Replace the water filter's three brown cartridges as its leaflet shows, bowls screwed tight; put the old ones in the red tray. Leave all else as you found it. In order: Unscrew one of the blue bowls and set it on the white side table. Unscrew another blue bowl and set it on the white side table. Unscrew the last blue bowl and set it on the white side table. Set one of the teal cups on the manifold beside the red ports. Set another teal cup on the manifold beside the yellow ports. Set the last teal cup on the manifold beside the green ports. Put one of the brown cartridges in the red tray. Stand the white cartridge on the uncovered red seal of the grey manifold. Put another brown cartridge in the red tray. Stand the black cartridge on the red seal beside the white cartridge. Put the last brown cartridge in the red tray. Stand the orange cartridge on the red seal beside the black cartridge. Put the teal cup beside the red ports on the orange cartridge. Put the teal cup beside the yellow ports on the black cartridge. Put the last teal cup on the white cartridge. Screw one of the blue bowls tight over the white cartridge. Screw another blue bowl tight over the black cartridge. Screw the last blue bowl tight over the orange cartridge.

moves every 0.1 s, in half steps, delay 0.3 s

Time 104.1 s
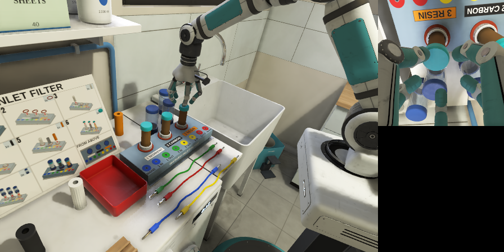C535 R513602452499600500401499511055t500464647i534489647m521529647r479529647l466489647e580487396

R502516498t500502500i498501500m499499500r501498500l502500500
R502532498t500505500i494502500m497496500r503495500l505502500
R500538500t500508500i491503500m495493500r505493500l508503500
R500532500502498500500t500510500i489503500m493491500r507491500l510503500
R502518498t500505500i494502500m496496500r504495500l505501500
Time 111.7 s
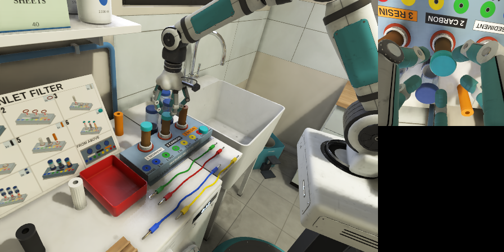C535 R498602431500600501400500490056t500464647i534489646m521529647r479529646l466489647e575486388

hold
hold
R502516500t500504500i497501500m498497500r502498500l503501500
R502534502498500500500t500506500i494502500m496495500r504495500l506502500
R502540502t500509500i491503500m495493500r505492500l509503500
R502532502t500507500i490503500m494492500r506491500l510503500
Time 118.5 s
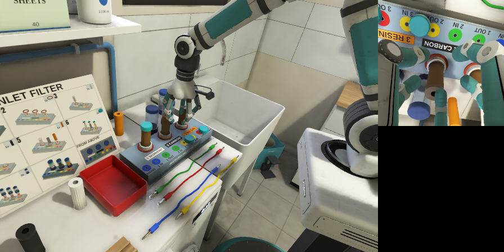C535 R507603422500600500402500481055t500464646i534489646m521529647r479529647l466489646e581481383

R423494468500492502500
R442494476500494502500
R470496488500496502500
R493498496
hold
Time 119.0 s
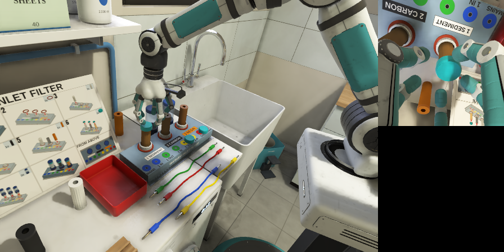C535 R484602412501600500403501474055t500464646i534489646m521529647r479529647l466489646e568489381

hold
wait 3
R504498503
hold
hold
hold
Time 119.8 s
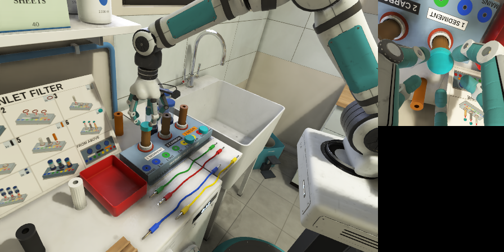C535 R481602411500600500404500473055t500464646i534489646m521529647r479529647l466489646e566491381

R504516501t500503500i497501500m498497500r502497500l502501500
R504534501t500506500i494502500m496495500r504495500l506502500
R504538501t500509500i491503500m495493500r505493500l509503500
R502530500t500510500i490503500m494492500r506492500l510504500
R502518500t500504500i496501500m497496500r503496500l504502500
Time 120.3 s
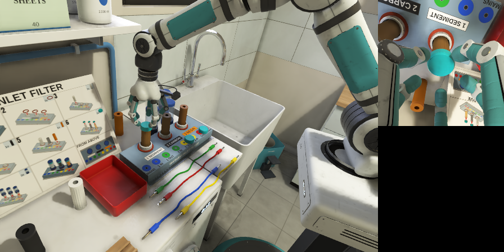C535 R481603411500600500404500473054t500465646i534489646m521529647r479529647l466489646e566491381

Rt500499500i500501500m500500499r500499500
Rt500507497i491503496m493491495r506491495l509503496
Rt500515493i481507490m487483489r513483489l519506490
Rt500520490i474509485m483477485r517478484l526508485
hold
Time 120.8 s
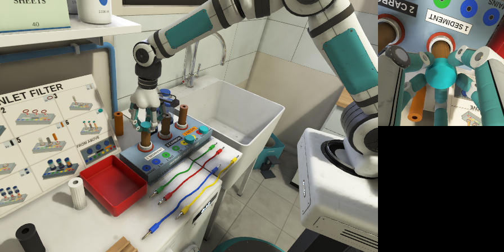C535 R481610411500600500404500473040t500472647i526491647m517523647r483522647l474492647e563494382

R504498501l524508486
R515498499i476508486r516479486
R523496498
R521490498
R515486499
R510476500
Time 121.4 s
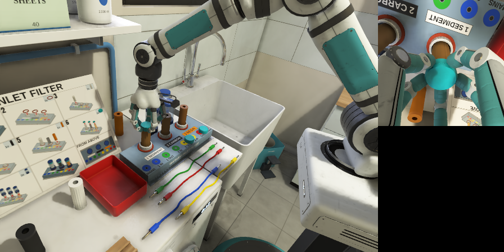C535 R482610411500600500404500473036t500475646i524492646m516521646r484521646l476492646e564493381

R510466500t500516491i476506486m484476484r518478484
R516460501
R522464500
R544478496
R569492491m483478485
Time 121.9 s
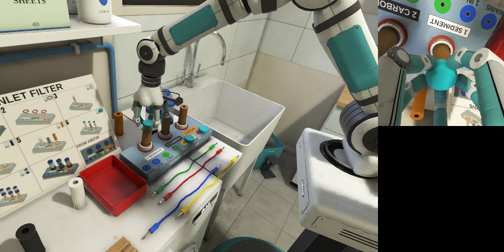C535 R484607410499600500404499473036t500476646i524493646m515522646r483522647l475493646e567490381

R586510488
R585524490
R560530494
R533526496
R515516499
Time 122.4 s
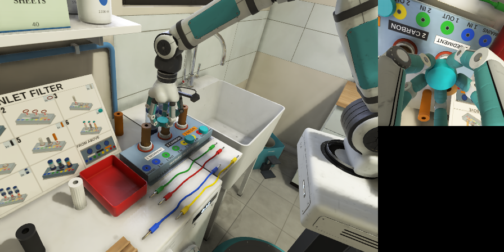C535 R498602409500600500404500473036t500475646i524492646m516521646r484521646l475492646e577482378

hold
R504498501r519479485
hold
hold
hold
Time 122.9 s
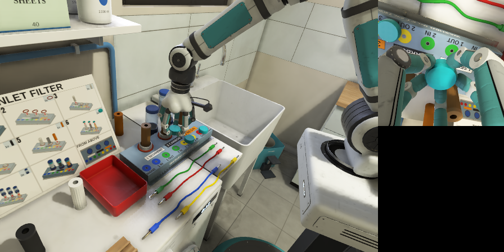C535 R507608408500600500404500473036t500475646i524492646m516521646r484521646l475492646e580480378

hold
hold
hold
R502518500
R502538500
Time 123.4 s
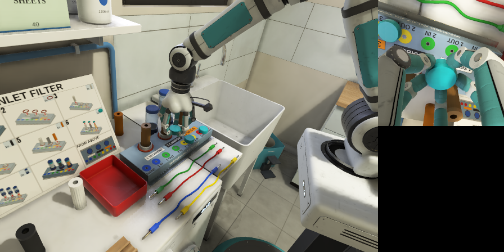C535 R507608408500600500404500473036t500475646i524492646m516521646r484521646l475492646e580480378

R502562500
R502574500
R502576500
R502564500m482479484
R504546501
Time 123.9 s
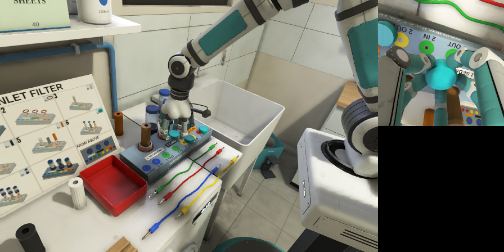C535 R507616407500600500404500473036t500475646i524492646m516521646r484521646l475492646e575483380

R504528501t500513493i482506490m486484489r514484489l519505490
R504512501t500505498i494502497m495494497r505494497l507502497
Rt500499500i500500501m501500500r500501500l500501500
Ri500500499l499500500
Ri500500499m501500500r500501500
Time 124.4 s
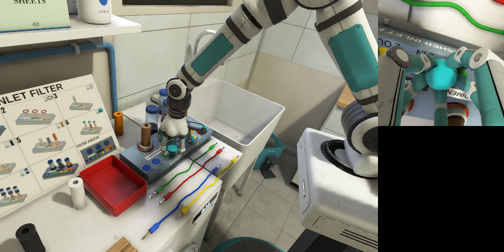C535 R507631407500600500404500473036t500475646i524492646m515522646r484521646l475492646e568490383

Rt500500499l499500500
Rt500497500i502499500m501502500r498502500l498499500
Rt500494500i505498500m503505500r497505500l494498500
Rt500494500i506498500m504505499r496505499
Rm502503500r498503500l497499501
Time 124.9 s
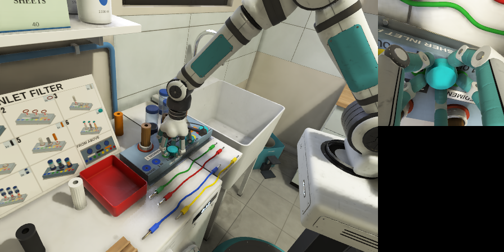C535 R507632407500600500404500473040t500473646i527491646m517523647r483523647l473492646e567491383

Rt500499500l499499500
hold
Rt500500501i500500501
hold
hold
R502476502
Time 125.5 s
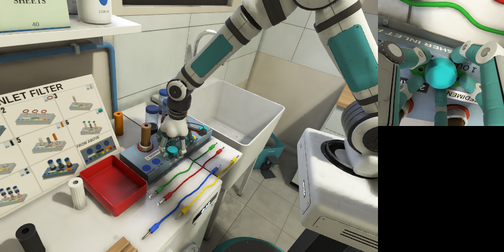C535 R507632407500600500404500473052t500466646i533489646m520528647r480528647l468490646e567491383

R500448502
R496420501
R491404502
R473400505
R450410506
R424440512
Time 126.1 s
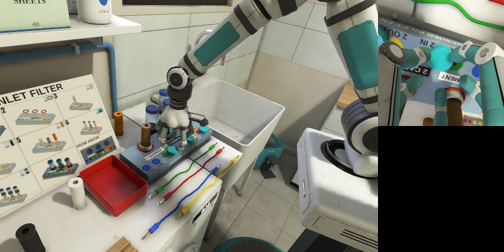C535 R506620408500600500404500473052t500466647i532489647m520528647r480528647l468489646e572486381

R410468513
R418488512
R437496510
R466498506
hold
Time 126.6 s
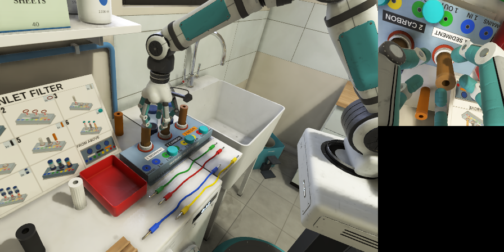C535 R488603410500600500404500473052t500466647i532489647m520528647r480528647l468489646e571486380

hold
hold
R502522500t500502500i498501500m499498500r501499500l501500500
R502544500t500506500i494502500m497496500r503496500l504502500
R504550501t500509500i491503500m495493500r505493500l507503500
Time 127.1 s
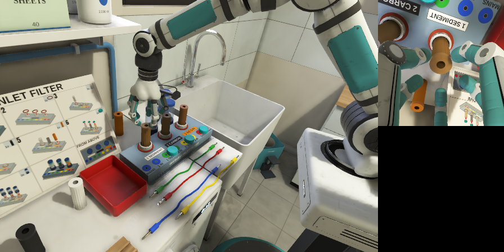C535 R482603411500600500404500473052t500466647i532489647m520528647r480528647l468489646e566491381

R504540501t500511500i490503500m494491500r506491500l510503500
R502522500t500506500i494502500m494491500r507491500l510503501
R502506500t500506500i494502500m497495500r503496500l505501500
Rt500502499i498501499m498499499r501499499l501500499
Rt500513493i484505491m489487491r509487491l514505491
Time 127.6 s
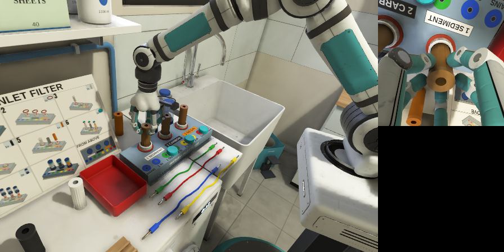C535 R482613411500600500404500473033t500477647i524492647m515520647r485521647l476492647e563495382

Rt500521487i473509482m482477482r517477482l526509483
Rt500523486i471509480m481474479r519474479l529509480
R502494500t500526484i467510476m478471474r522470475l534510476
R504480501t500527483i466511474m477470472r523469472l536510474
R502460500t500527482i466511473m477470471l536510473
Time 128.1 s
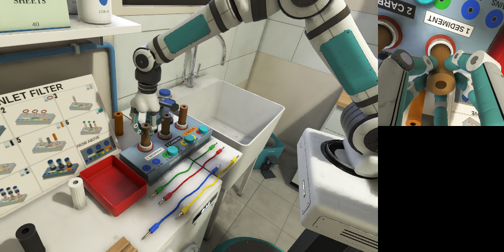C535 R481613411500600500404500473028t500479646i520494646m513518646r486519646l478494646e562495382

R500438498500496500500i466511474m477470472
R494426491500490500500
R475446471500488500500
R457476451500490500500
R443508436500490500500
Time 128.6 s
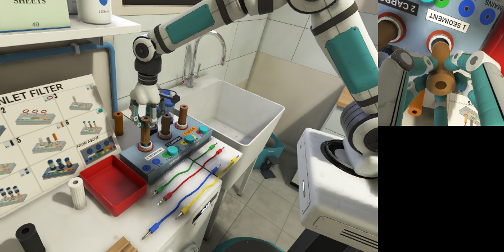C535 R481604410500600500404500471027t500479646i519494646m513517646r486518646l479494645e565492381

R439524429500488500500m476470471r523469471
R439532427500488500500
R441530429500488502500
R449524439500488502500
R462518454500490500500
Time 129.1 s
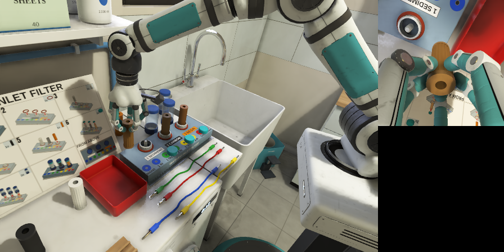C535 R469602397500600500407500462027t500479646i519494646m513517646r486518646l479494645e559496375

R480508476
R495502495500498502500
Rm475471471l536509473
hold
hold
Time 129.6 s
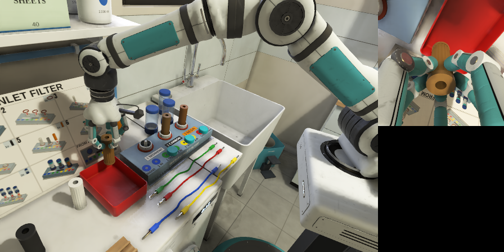C535 R457608382501600501411501454027t500479646i519494646m513517646r486518646l479494645e550506370

hold
R506516501
R508536502
R506554501
R504560501
